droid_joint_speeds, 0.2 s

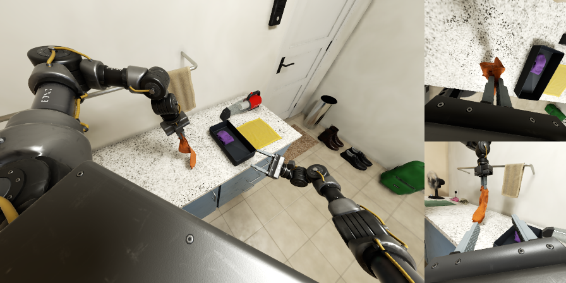R joints 42 14 -48 43 -63 49 157, 539 -10 439, 0 100 9, 93 -3 38, 70. L joints 97 57 -109 122 -71 -11 32, 459 353 518, 17 -4 -99, 84 -51 16, 7. Torso joints 938. Base. Head 25 52. Camera 118 32 1040, 56 26 -79, 42 -91 0

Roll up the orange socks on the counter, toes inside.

[0.00, 0.00, 0.00, 0.00, 0.00, 0.00, 0.00, 0.37, -0.02, 0.01, 0.03, -0.02, -0.01, 0.01, 0.32, 0.96, 0.000, 0.000, 0.000, 0.00, 0.00, 0.00]
